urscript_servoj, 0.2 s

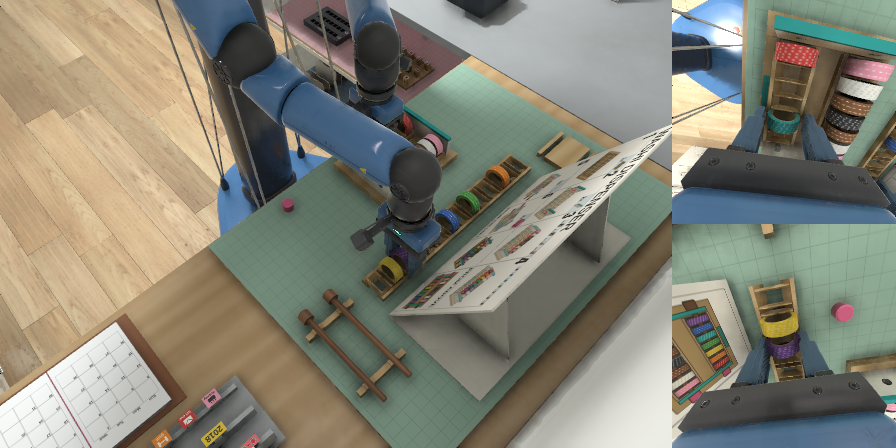R joints -9 24 63 0 -87 -81, 573 -141 41, 0 0 -100, -100 0 0, 42. L joints -38 0 100 0 -99 -53, 361 -1 62, 0 0 -100, 100 -1 0, 52. Torso joints 769. Base. Camera 856 -507 832, -44 34 -83, 67 74 -5
servoj([-0.1522, 0.4271, 1.0912, -0.0040, -1.5217, -1.4184]) # right
rq_move(141) # right
servoj([-0.6570, -0.0052, 1.7414, 0.0010, -1.7362, -0.9209]) # left
rq_move(114) # left
set_torso([0.769])
set_base([0.000, 0.000, 0.0000])

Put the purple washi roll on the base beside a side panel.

servoj([-0.1537, 0.4196, 1.1336, -0.0040, -1.5564, -1.4172]) # right
rq_move(151) # right
servoj([-0.6509, 0.0068, 1.8120, 0.0008, -1.8170, -0.9269]) # left
set_base([0.000, 0.000, 0.0001])
